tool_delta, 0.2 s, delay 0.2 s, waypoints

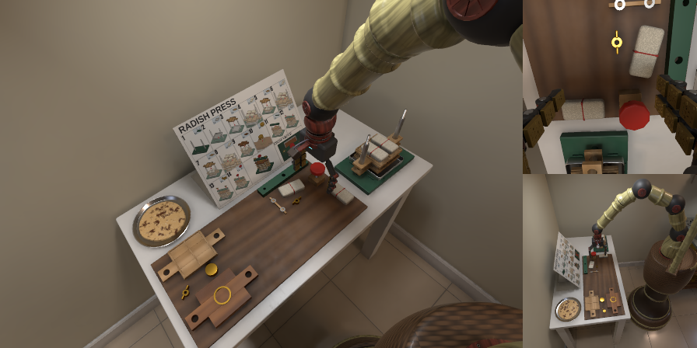R 102 692 530, 0 100 1, -62 -1 79, 114. Camera 801, -6 78 62, 100 8 0

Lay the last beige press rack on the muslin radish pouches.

R602519509500501503500
